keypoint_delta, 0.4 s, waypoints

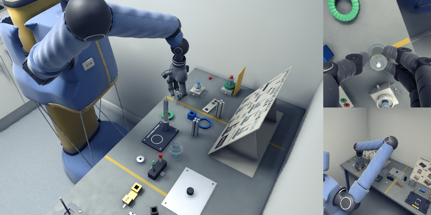R 68 838 956, -1 100 0, -42 -1 91, 21, tips 0 -23 177, 15 20 178, -15 21 178. Base. Camera 899, -1 70 72, 100 1 0

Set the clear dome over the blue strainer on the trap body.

R524425517496500515503500485t500504499i500496499m500498500 B500500500
